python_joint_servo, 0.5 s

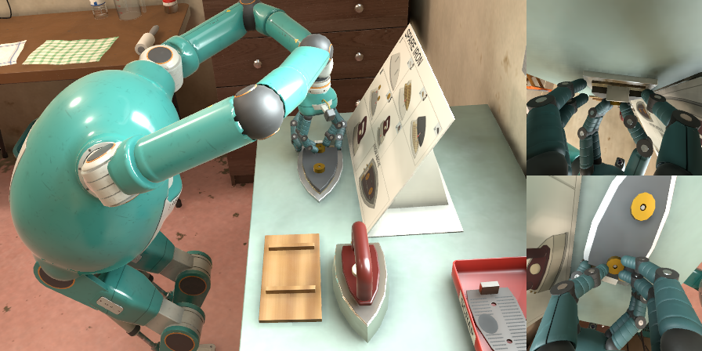R joints 145 41 -93 89 -64 83 51, 495 23 45, 0 1 -100, -92 -39 0, 15, tips 0 -16 145, 12 17 146, -12 13 147. L joints 112 79 -77 111 -43 45 39, 491 51 25, -4 -80 -60, 100 -1 -6, 77, tips 0 48 146, 12 -46 147, -12 -46 147. Torso joints 321. Base. Camera 495 -1164 830, -10 80 -59, 99 5 -9
right.servo_j([2.523, 0.719, -1.622, 1.548, -1.113, 1.442, 0.896])
right.gripper.move(0.015)
right.move_thumb(0.000, -0.016, 0.145)
right.move_index(0.012, 0.017, 0.146)
right.move_middle(-0.012, 0.013, 0.147)
left.servo_j([1.951, 1.371, -1.352, 1.930, -0.749, 0.781, 0.683])
left.gripper.move(0.077)
left.move_thumb(0.000, 0.048, 0.146)
left.move_index(0.012, -0.046, 0.147)
left.move_middle(-0.012, -0.046, 0.147)
torso.move(0.321)
base.move(0.000, 0.000, 0.000)

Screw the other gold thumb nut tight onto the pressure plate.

right.servo_j([2.636, 0.705, -1.793, 1.541, -0.998, 1.347, 2.001])
right.gripper.move(0.000)
right.move_thumb(0.000, -0.003, 0.140)
right.move_index(0.012, 0.007, 0.142)
right.move_middle(-0.012, 0.001, 0.142)
left.servo_j([1.946, 1.362, -1.361, 1.919, -0.745, 0.796, 0.690])
left.gripper.move(0.073)
left.move_thumb(0.000, 0.045, 0.146)
left.move_index(0.012, -0.043, 0.146)
torso.move(0.320)
